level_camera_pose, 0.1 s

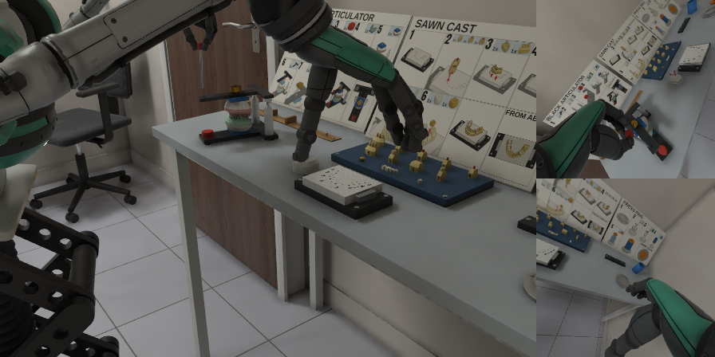R 84 201 556, 1 100 0, 97 -1 25, 96, tips 15 -12 123, 21 106 124, 4 106 125, -13 107 122, -28 104 102. L -165 193 1245, 2 100 1, -100 2 -7, 4, tips 15 -37 124, 25 -58 126, 6 -53 124, -10 -43 56, -22 -42 51. Base. Camera 428, -2 39 92, 100 5 0
R521550389501600500597499525096t500500500i500500500m500500500r500500500l500500500 L459548561502600501400502493004t500500500i500500500m500500500r500500500l500500500 B500500500

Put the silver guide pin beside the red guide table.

L459549561503600500400503493000t503490497i497510496r500501500
